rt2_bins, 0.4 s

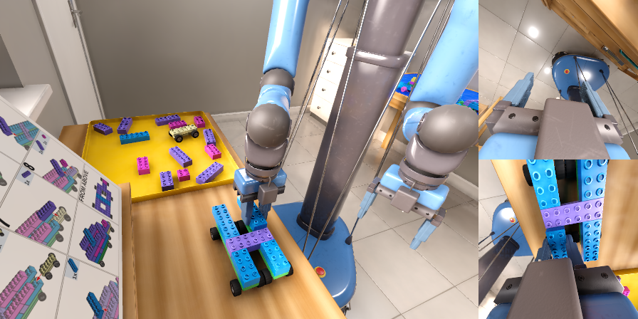R 459 39 60, 0 0 -100, 92 -39 0, 31. L 296 261 94, 0 0 -100, 0 -100 0, 94. Base. Camera 773 262 472, -61 -55 -57, -70 71 7

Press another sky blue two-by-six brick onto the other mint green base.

0 129 129 120 128 128 128 254 128 128 128 128 128 128 0 128 128 128
